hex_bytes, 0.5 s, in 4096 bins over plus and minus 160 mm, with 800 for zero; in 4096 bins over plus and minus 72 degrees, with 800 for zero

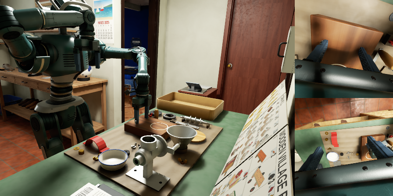R -263 110 892, 0 100 0, 46 0 89, 110. L -18 380 962, 0 100 0, 56 0 83, 76. Base. Camera 450, 1 27 96, 100 -3 0

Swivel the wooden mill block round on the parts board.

80080080080080080000087769180080180160F32D800800800
